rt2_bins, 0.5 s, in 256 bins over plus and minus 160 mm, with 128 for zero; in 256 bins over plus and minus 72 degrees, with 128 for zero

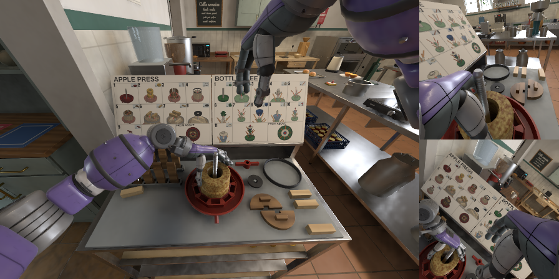R 390 -155 421, 0 0 -100, 100 0 0, 54, tips 15 12 124, 24 79 126, 6 82 125, -10 40 66. L 429 -100 130, -39 -26 -88, -45 89 -6, 96, tips 5 13 120, 22 -120 118, 3 -113 120, -17 -110 120. Base. Head -12 38. Camera 137 -18 518, 77 -16 -61, -21 -98 0

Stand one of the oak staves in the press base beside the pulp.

0 128 128 128 128 128 128 185 128 133 128 128 120 128 128 119 128 128 128 128 128 137 164 129 127 130 0 134 131 127 128 131 130 128 129 129 130 126 127 128 128 128 128 128
